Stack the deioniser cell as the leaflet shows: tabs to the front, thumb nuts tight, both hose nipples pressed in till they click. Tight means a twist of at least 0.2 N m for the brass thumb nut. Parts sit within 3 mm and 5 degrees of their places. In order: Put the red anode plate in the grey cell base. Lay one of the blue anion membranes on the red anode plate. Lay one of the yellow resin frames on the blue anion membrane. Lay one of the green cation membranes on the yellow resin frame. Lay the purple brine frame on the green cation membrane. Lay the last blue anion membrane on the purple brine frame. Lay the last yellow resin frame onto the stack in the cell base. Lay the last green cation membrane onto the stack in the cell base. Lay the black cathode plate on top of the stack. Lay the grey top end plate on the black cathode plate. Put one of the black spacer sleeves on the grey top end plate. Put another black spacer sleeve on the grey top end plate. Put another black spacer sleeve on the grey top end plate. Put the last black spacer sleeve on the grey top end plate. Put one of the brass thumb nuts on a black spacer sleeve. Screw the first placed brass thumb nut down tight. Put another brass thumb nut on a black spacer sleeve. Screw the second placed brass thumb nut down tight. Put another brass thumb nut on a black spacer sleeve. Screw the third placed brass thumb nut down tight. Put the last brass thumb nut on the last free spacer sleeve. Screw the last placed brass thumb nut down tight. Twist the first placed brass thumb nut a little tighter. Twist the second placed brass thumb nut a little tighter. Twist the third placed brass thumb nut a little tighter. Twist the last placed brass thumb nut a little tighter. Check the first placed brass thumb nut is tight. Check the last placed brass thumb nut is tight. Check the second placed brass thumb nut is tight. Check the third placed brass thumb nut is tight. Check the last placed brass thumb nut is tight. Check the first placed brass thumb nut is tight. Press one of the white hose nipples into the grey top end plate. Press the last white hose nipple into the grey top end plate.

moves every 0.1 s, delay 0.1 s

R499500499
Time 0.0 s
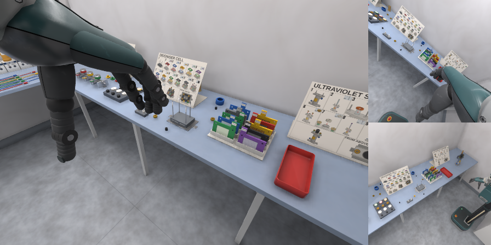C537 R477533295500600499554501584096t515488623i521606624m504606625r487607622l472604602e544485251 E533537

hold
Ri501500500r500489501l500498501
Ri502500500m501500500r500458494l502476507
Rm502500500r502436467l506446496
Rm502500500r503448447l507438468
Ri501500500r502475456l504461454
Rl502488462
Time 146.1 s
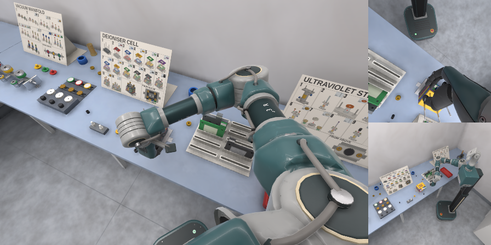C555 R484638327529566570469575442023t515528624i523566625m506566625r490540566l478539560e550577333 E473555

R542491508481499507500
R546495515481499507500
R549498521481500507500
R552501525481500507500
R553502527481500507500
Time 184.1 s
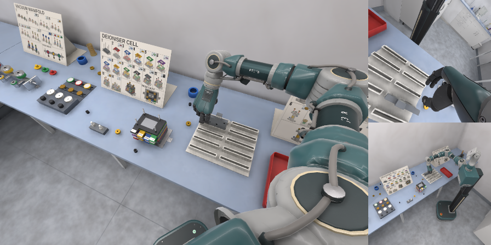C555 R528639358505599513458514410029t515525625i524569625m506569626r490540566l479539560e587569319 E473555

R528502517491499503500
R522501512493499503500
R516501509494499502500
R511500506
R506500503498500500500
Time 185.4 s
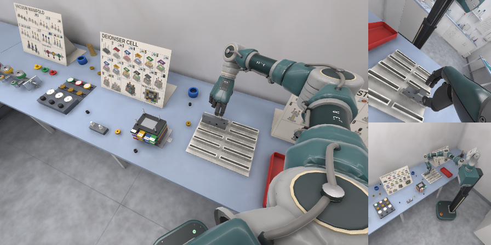C555 R540640365500600500458500409029t515525625i524569625m506569626r490540566l479539560e584571321 E473555

R499518497500499499500
R499522497
R499518498
R499515499
R500514498
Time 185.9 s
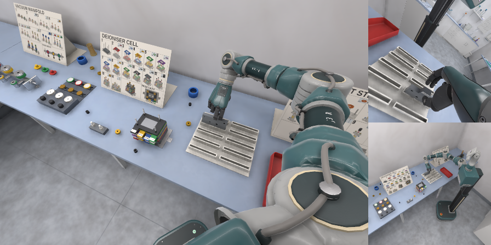C555 R540649365500600500459500409029t515525625i524569625m506569626r490540566l479539560e581574321 E473555

R500509498
hold
hold
hold
Rt500506500i500495500m500495500
hold
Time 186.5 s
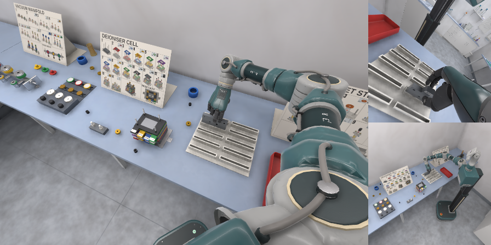C555 R540652364500600500459500409028t515526625i524568625m506568626r490540566l479539560e580575322 E473555

Rt500506500i500495500m500494500
Rt500505500i500495500m500494500
Rt500505500i500495500m500494500
Rt500505500i500495500m500494500
Rt500501500i500494500m500497500
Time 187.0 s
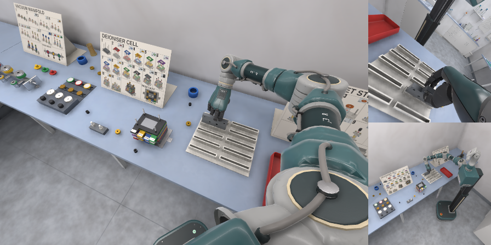C555 R540652365500600500459500409012t515533625i524560626m506560626r490540566l479539560e580575322 E473555

Rt500502499i500498500m500498499
Rt502517494i498493497m500492496r500500499l500500499
Rt504533485i497487493m499486492r500500497l500500497
Rt506542478i496481491m498480489
Rr500500497
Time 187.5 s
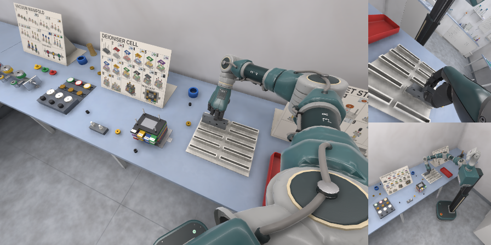C555 R540652364500600500459500409008t515535624i523558625m507558625r490540564l479539557e580575321 E473555

R499492499t505539479r500500497l501501498
R500482499i498480491r500500497l501501498
R500469499r500500497l501501498
R500458498501501500500m496480489r500500497l500500498
R499451498
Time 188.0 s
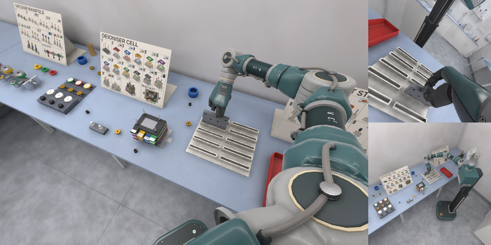C555 R540642364500600500459500409008t516536624i524558625m508558625r491540560l479540554e583571320 E473555

R499447498i497481492r500501497l500500498
R495449497502500500500
R488452495505500498500
R479466491510500496500i494483492r499501499l500501499
R469483488515500493500e503491499
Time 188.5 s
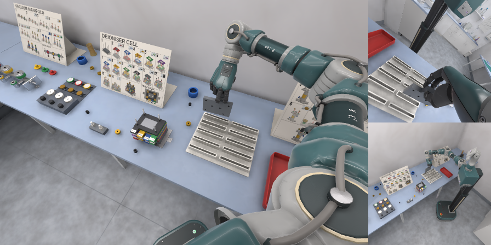C555 R537620364502600505459506409008t514535624i528556625m504558626r491541557l479540552e587565319 E473555

R463499486518500492500e500494501
R460505486519501492500i494482492r500502499l500501499
R461507486519501492500
R461507486519500492500
R461508485519500492500
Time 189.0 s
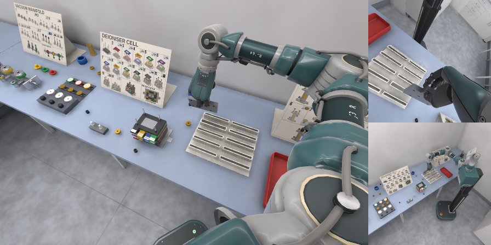C555 R518620359517591538462542418008t514535624i527556625m504558626r490543556l478542551e585563322 E473555

R461508485519500492500
R461508486519500491500t507540478
R461508487519500491500
R461508486519500492500i492482491
R462509486519500492500
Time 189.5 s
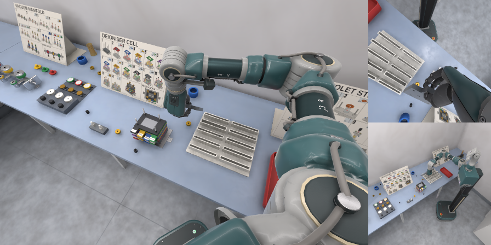C555 R501624354529573562470569434008t514535624i527556625m504558625r490543556l478542551e573566328 E473555

R462509486520500491500
R462509486520500491500e445510512
R461509486519500491500m501484491e443509509
R462509487519500492500t501538479i504478491m501485491e442507505
R462510487519500491500e437501502
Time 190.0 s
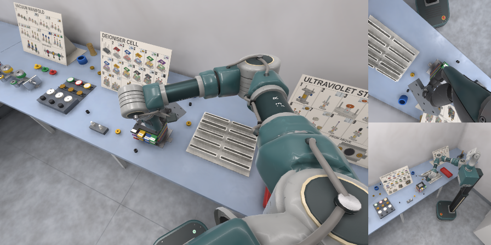C555 R481628348538541583483591463007t520536624i517559625m507556625r490543556l478542551e541572335 E473555

R462509488519500491500t498538479e433494498
R463509488518500492500e433490494
R467508489517499493500e439492489
R472509490515499493500t497539479e448498486
R477510492513500494500
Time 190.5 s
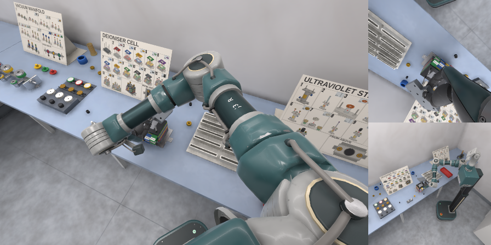C555 R465632344541509591496600492007t519535624i518558625m508556625r490543556l478542551e510570332 E473555

R483513494509500496500
R491513496
R497512498
R500509499
R500504499501500500500
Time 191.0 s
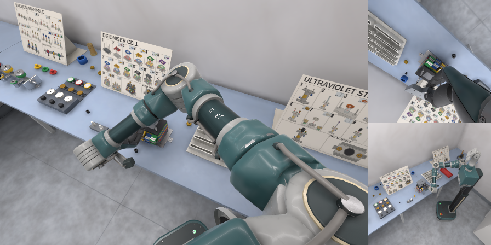C555 R460638342542500591500600500008t512534624i518556625m508557625r490543556l478542551e502574327 E473555

R500501499
hold
hold
hold
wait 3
R501502498505499502500t505540478i502482491m497481490
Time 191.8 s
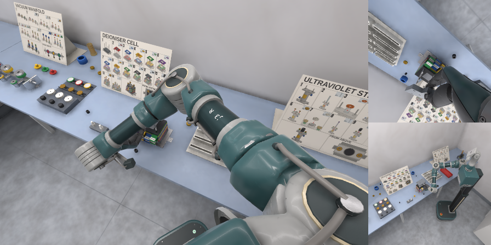C555 R460638343542500591500600500008t512534624i518556625m508557625r490543556l478542551e502575327 E473555

R502505497509498503500
R503507496511497504500t506540478i500485493m497480489
R502506496510497504500t509541478i495496499
R501503497507498503500t508536480i497503501m501476487
R500501498t510535481i497497499m500474486
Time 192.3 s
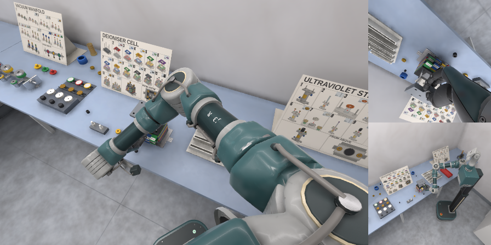C555 R461641342539490592494599514003t509540622i525553623m505562626r490543556l478542551e502578326 E473555

Rt509532482i497491496
Ri496488495
hold
hold
Rt509532482m500473485
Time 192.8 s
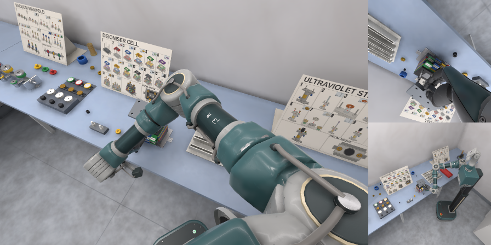C555 R461641342539489592493599515003t511540622i525555624m505562626r490543556l478542551e502578326 E473555

hold
hold
R500498499497501498500
R500497499493502496500
R500496500491503495500
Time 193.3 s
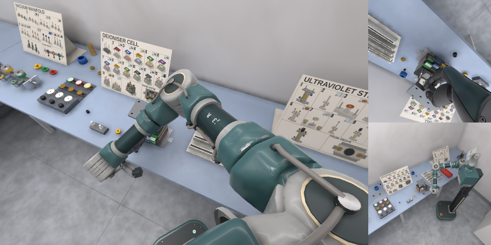C555 R461641342539490592494599513003t511540622i525555624m505562626r490543556l478542551e502578326 E473555

R501496500491502494500t510532482i496488495m500472484
R501496499491502494500
R501497499490502495500
R500499499491503495500
R500502499493502496500i495486494m500474485
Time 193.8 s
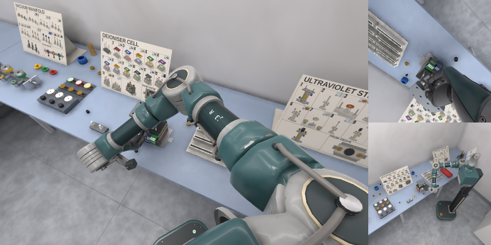C555 R462640342542503591504600494004t514540623i525556624m504560626r490543556l478542551e503576327 E473555

R499506498496501497500
R500509498
R500511499i496484493m500475486
R500511499
R500507499t512534482i497488494m499474484
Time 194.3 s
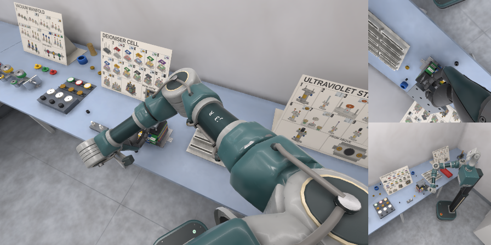C555 R462643342544506590508599489003t511539623i523553624m505561626r490543556l478542551e502578326 E473555

hold
hold
hold
hold
R499500499501500499500
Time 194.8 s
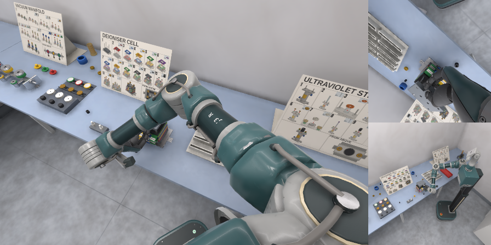C555 R462645342544506590508599489004t512538623i523554624m506560625r490543556l478542551e502579326 E473555

R500502499501500498500
R500504498501499496500
R500505498501499495500
R500506498501499496500
R500505499501500497500
